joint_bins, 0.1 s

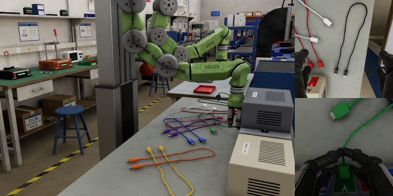R joints -19 3 37 53 38 -114 -32, 506 -48 49, -1 0 -100, 2 100 0, 0, tips 19 -6 145, 18 4 146, -18 15 145, -18 -16 145. L joints 41 -19 59 78 76 -165 -56, 359 439 191, 0 -1 -100, 0 100 -1, 126, tips 18 74 147, 18 -74 147, -18 -74 147, -18 74 147. Torso joints 808. Base. Camera 622 -1275 487, -39 88 -25, 92 40 -2

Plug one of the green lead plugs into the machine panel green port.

128 128 128 128 128 128 128 39 128 121 129 128 137 130 128 135 130 128 121 130 128 128 128 128 128 128 128 255 128 128 128 128 128 128 128 128 128 128 128 128 128 128 128 128
